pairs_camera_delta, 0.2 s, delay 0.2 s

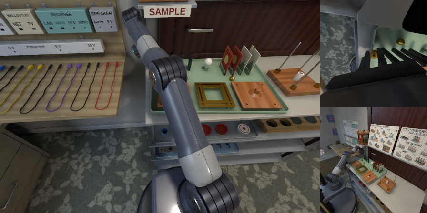R -45 -234 736, 32 57 76, 84 -54 5, 22. Base. Camera 478, 0 -62 -78

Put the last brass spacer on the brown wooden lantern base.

position x=-8 y=+16 z=-17 rotation rx=+0.3 ry=-4.9 rz=-11.1 grip=-3 | base forward=+0 left=+0 turn_left=+0.0
